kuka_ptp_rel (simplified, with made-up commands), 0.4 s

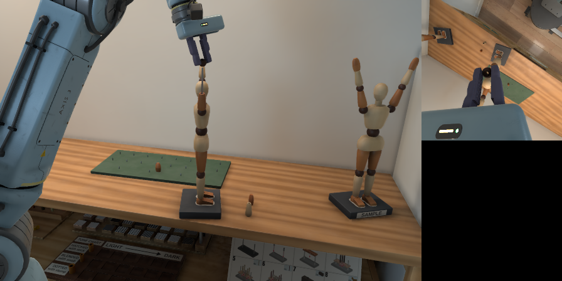R joints 55 23 56 73 -81 123 -88, 489 -212 440, -11 -32 -94, -67 72 -17, 16. Torso joints 468. Camera -297 -430 541, 91 22 -34, 24 -97 2

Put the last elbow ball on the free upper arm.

PTP_REL {A1 0.30, A2 0.32, A3 0.43, A4 1.37, A5 0.80, A6 -1.72, A7 1.97}
GRIP(10.7)
